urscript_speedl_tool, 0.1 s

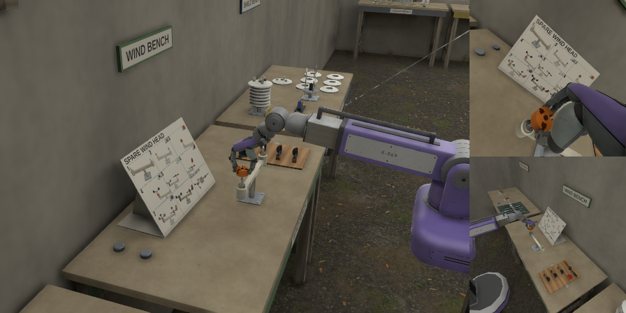R 41 746 1425, 0 100 0, -91 0 41, 34, tips 15 20 122, 24 70 123, 6 68 123, -8 28 65, -17 31 57. Base. Camera 938, 1 44 90, 100 -2 0

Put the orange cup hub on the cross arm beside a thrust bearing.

speedl(in_tool([0.013, 0.000, 0.039, 0.08, -0.06, 0.09]), a=5)
rq_move(203)
set_thumb([0.000, 0.000, 0.000])
set_index([0.000, 0.000, 0.000])
set_middle([0.000, 0.000, 0.000])
set_ring([0.000, 0.000, 0.000])
set_little([0.000, 0.000, 0.000])
set_base([0.000, 0.000, 0.00])
